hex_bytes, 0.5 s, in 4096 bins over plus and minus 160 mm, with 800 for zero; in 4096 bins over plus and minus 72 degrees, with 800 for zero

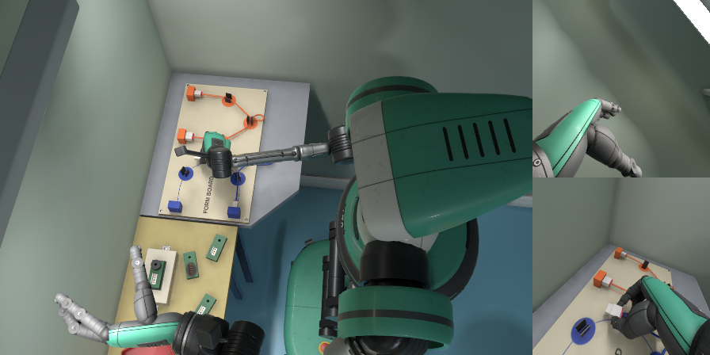R -241 1384 687, -37 93 2, 10 1 100, 8, tips 16 30 125, 16 62 126, 7 46 62, -10 43 55, -22 42 51. L -264 738 179, -58 -2 82, 82 0 58, 96, tips 15 12 123, 21 -106 124, 4 -106 125, -13 -107 122, -28 -104 102. Base. Camera 1440, -4 91 41, 100 4 0

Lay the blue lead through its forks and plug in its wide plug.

7927F491D80F7FF7DAFFF800800800800800800800800800800800800800800800800800800800800800000800800800800800800800800800800800800800800800800800800
